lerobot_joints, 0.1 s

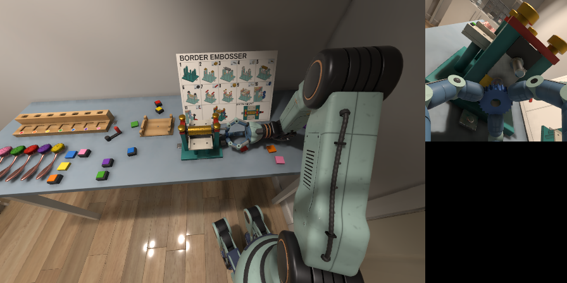R joints 32 29 117 76 100 -80, 411 10 57, 25 97 -4, 96 -24 16, 29, tips 0 -23 132, 20 11 132, -19 11 132. Torso joints 72. Base. Camera 77 185 507, 57 -20 -80, -34 -94 0
{"j1.pos": 32.0, "j2.pos": 29.2, "j3.pos": 117.0, "j4.pos": 76.2, "j5.pos": 100.3, "j6.pos": -79.6, "grip.pos": 21, "thumb_x.pos": 0.0, "thumb_y.pos": -23.3, "thumb_z.pos": 132.2, "index_x.pos": 19.7, "index_y.pos": 10.9, "index_z.pos": 131.9, "middle_x.pos": -19.4, "middle_y.pos": 10.7, "middle_z.pos": 131.9, "t1.pos": 71.6, "forward.pos": 0.0, "left.pos": 0.0, "turn_left.pos": 0.0}

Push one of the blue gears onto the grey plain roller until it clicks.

{"j1.pos": 31.2, "j2.pos": 28.9, "j3.pos": 117.5, "j4.pos": 76.8, "j5.pos": 99.7, "j6.pos": -79.6, "grip.pos": 10, "thumb_x.pos": 0.0, "thumb_y.pos": -20.0, "thumb_z.pos": 130.8, "index_x.pos": 15.5, "index_y.pos": 8.2, "index_z.pos": 129.8, "middle_x.pos": -14.7, "middle_y.pos": 8.2, "middle_z.pos": 129.7, "t1.pos": 71.6, "forward.pos": 0.0, "left.pos": 0.0, "turn_left.pos": 0.0}
